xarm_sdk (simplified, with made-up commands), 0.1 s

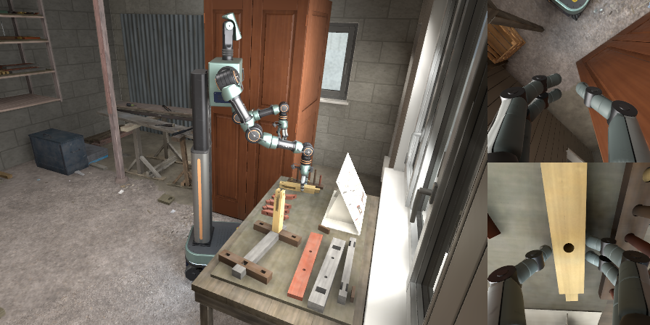R 532 -229 44, 0 -1 -100, 25 97 -1, 45, tips 0 -32 146, 12 30 146, -12 30 147. L 422 244 170, 0 0 -100, -49 87 0, 19, tips 0 18 146, 12 -18 147, -12 -17 147. Base. Camera 235 -1906 915, -3 92 -40, 100 5 3
right.set_servo_cartesian([532.0, -228.6, 44.0, -179.7, 0.1, 165.5])
right.set_gripper_position(301)
right.move_thumb(0.0, -31.7, 145.7)
right.move_index(11.5, 30.0, 146.5)
right.move_middle(-11.5, 30.1, 146.7)
left.set_servo_cartesian([422.4, 244.4, 170.2, 179.9, 0.3, -150.5])
left.set_gripper_position(126)
left.move_thumb(0.0, 18.5, 145.8)
left.move_index(11.5, -17.6, 146.7)
left.move_middle(-11.5, -17.0, 147.0)
base.move(0.0, 0.0, 0.0)

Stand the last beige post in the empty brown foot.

right.set_servo_cartesian([532.3, -228.3, 42.1, -179.7, 0.2, 165.5])
right.set_gripper_position(239)
right.move_thumb(0.0, -26.7, 145.7)
right.move_index(11.5, 25.0, 146.5)
right.move_middle(-11.5, 25.1, 146.7)
left.set_servo_cartesian([422.2, 244.5, 170.2, 179.8, 0.3, -150.5])
left.set_gripper_position(121)
left.move_thumb(0.0, 18.2, 145.2)
left.move_index(11.5, -18.0, 146.5)
left.move_middle(-11.5, -16.8, 147.0)
base.move(-0.1, 0.0, 0.0)
